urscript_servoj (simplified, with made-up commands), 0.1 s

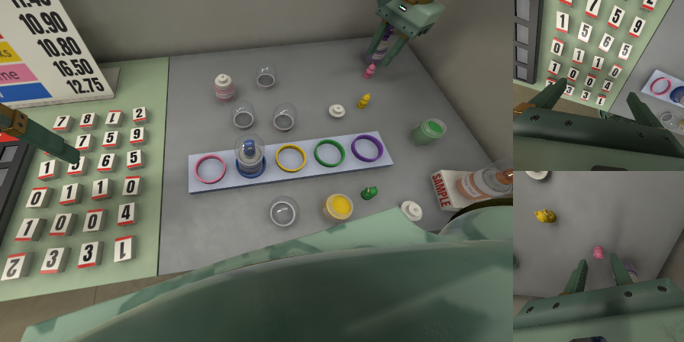R joints 116 66 -101 84 128 -107 -52, 553 -457 865, 0 1 -100, 97 23 0, 42. L joints 105 63 -63 134 161 -139 127, 389 254 963, 1 0 -100, 1 -100 0, 110. Torso joints 183. Base. Camera 196 -17 1191, 38 -11 -92, -29 -96 0
right: servoj([2.0165, 1.1581, -1.7574, 1.4673, 2.2393, -1.8682, -0.9035])
right: rq_move(158)
left: servoj([1.8362, 1.0942, -1.1045, 2.3350, 2.8103, -2.4237, 2.2241])
left: rq_move(0)
set_torso([0.183])
set_base([0.000, 0.000, 0.0000])

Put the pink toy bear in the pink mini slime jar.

right: servoj([1.9613, 1.1590, -1.7534, 1.4688, 2.1913, -1.8018, -0.9344])
set_base([0.000, 0.000, -0.0003])
